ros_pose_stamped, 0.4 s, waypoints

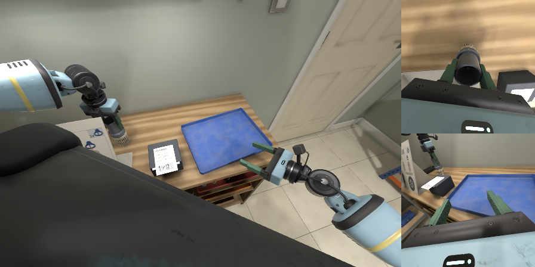R 465 -23 118, 27 93 -24, 96 -28 0, 85. L 381 522 118, -1 1 -100, 34 -94 -1, 48. Base. Head 23 52. Camera 140 30 584, 57 24 -78, 39 -92 0
right_pose: {position: {x: 0.4653, y: -0.0235, z: 0.1181}, orientation: {x: -0.630, y: -0.474, z: -0.491, w: 0.370}}
right_gripper: {position: 0.0845}
left_pose: {position: {x: 0.3810, y: 0.5220, z: 0.1181}, orientation: {x: -0.985, y: -0.171, z: 0.002, w: 0.004}}
left_gripper: {position: 0.0477}
base: {forward: 0.0000, left: 0.0000, turn_left: 0.000}
head: {pan: 0.400, tilt: 0.900}

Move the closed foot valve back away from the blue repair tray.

right_pose: {position: {x: 0.4651, y: -0.0236, z: 0.1183}, orientation: {x: -0.630, y: -0.474, z: -0.491, w: 0.370}}
left_pose: {position: {x: 0.3806, y: 0.5220, z: 0.1103}, orientation: {x: -0.986, y: -0.169, z: 0.001, w: 0.004}}
left_gripper: {position: 0.0382}
base: {forward: -0.0001, left: -0.0002, turn_left: 0.000}
head: {pan: 0.399, tilt: 0.898}
